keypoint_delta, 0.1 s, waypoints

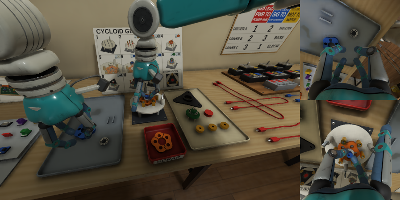R -12 211 298, 0 100 0, -91 0 42, 12, tips 0 -14 123, 86 0 117, 0 12 123, -80 0 120. L -174 215 144, 0 100 0, 98 0 -19, 31, tips 0 23 123, 22 0 123, 0 -22 123, -22 0 123. Base. Head -10 38. Camera 287, 0 62 79, 100 0 0

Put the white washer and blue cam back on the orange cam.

R500502500489499505511500495t500506497i500500500m500493496r500500500 L499500500t500500499i500500500m500500500r500500500 B500500500
